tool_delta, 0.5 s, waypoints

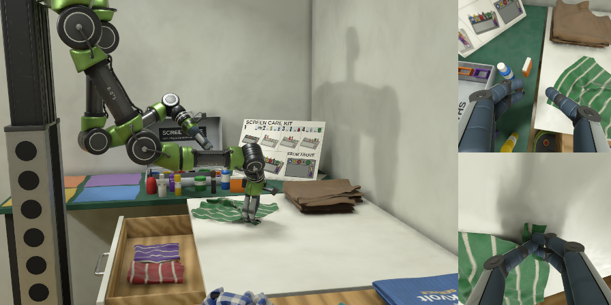R 64 507 1627, -13 99 5, -37 0 -93, 0, tips 0 -3 142, 12 5 144, -12 3 144. L -89 323 1993, 61 77 17, 20 5 -98, 34, tips 0 26 145, 12 -25 147, -12 -25 146. Base. Camera 1326, 0 17 99, 100 2 0

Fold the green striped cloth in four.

R497501478500500500535t500477504i500520503m500522502 L477537532498477470501t500500500i500500500m500499500 B500499500
